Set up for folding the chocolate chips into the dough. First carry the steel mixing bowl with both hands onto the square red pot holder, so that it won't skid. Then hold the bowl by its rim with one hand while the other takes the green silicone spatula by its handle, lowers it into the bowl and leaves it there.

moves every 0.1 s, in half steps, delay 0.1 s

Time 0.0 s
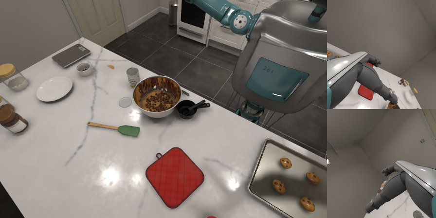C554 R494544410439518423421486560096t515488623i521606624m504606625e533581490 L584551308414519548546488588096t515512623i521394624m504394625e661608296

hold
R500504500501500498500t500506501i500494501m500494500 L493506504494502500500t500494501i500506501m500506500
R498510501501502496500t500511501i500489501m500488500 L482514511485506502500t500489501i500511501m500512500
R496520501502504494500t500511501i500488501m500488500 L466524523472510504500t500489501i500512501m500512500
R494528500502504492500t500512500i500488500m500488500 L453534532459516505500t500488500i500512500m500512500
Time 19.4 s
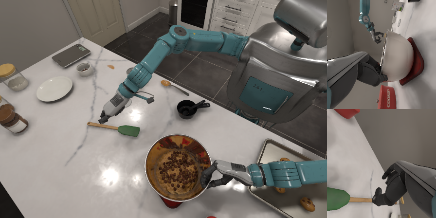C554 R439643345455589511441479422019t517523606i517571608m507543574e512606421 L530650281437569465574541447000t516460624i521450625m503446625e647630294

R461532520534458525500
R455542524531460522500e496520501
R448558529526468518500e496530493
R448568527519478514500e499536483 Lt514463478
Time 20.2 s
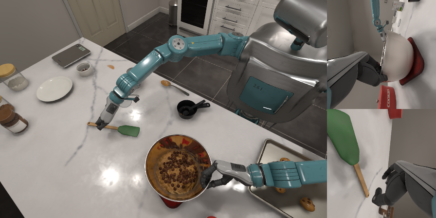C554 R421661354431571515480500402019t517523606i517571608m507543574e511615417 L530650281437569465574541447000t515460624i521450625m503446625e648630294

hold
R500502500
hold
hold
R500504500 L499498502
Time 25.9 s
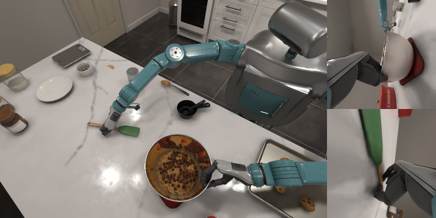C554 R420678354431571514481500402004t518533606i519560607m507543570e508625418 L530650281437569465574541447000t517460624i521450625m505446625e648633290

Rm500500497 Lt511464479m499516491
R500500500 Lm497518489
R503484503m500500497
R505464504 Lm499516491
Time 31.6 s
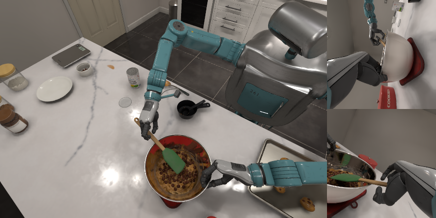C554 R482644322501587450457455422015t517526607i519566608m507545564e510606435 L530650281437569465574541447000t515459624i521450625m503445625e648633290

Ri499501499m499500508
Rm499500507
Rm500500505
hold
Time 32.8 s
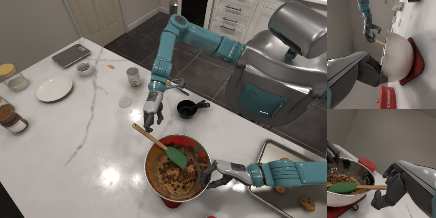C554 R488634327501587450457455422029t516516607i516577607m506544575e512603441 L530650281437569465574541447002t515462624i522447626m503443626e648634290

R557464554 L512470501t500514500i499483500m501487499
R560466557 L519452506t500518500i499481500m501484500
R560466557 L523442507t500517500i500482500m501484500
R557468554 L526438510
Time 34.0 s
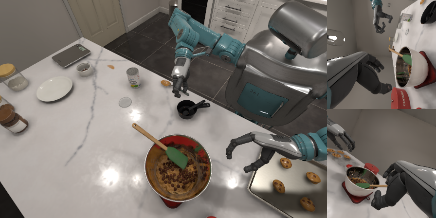C554 R512619350501587450457455422029t516516607i516577607m506543574e517606464 L549619290437569465574541447051t515486624i521421625m504420625e665616287

hold
hold
hold
hold
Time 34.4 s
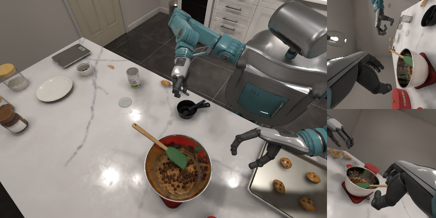C554 R512619350501587450457455422029t516516607i516577607m506543574e517606464 L551617291437569465574541447051t515486624i521421625m504420625e666615287

hold
hold
hold
hold
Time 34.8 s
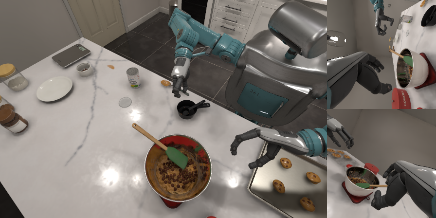C554 R512619350501587450457455422029t516516607i516577607m506543574e517606464 L551617291437569465574541447051t515486624i521421625m504420625e666615287

hold
hold
hold
hold
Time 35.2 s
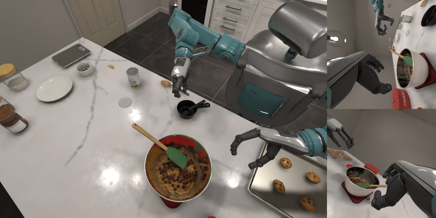C554 R512619350501587450457455422029t516516607i516577607m506543574e517606464 L551617291437569465574541447051t515486624i521421625m504420625e666615287

done
